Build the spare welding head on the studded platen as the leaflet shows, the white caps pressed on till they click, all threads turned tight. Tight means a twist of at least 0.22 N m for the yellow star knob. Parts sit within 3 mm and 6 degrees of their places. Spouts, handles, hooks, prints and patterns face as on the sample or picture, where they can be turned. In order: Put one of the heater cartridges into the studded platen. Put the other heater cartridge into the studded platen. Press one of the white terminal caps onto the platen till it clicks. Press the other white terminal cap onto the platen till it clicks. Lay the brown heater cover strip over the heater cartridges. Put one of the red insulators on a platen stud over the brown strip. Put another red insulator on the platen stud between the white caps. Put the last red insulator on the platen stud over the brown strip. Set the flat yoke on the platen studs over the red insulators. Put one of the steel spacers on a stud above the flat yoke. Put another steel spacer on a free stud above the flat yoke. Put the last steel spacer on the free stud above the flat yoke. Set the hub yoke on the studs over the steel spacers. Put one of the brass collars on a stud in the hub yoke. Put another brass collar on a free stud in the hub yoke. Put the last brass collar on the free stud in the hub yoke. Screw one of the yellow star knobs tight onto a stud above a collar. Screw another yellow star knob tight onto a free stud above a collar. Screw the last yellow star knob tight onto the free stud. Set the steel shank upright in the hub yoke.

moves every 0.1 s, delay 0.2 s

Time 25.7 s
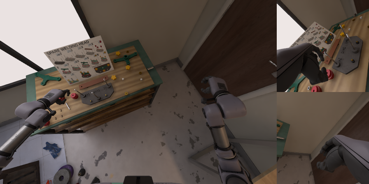C568 R596635311507594534520466592028t515525625i522569625m505568625r489540567l473537560e603638202 L373674306500599514469514406010t516471609i522436610m505457574r489460567l473462560e365602200 E500569

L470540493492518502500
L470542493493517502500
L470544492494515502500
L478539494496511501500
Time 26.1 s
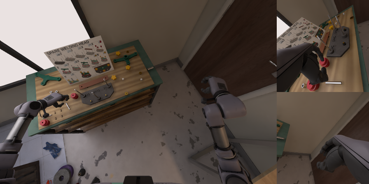C568 R596635311507594534520466592028t515525625i522569625m505568625r489540567l473537560e603638202 L360690303501600504447504415010t516471609i522436610m505457574r489460567l473462560e373616211 E500569

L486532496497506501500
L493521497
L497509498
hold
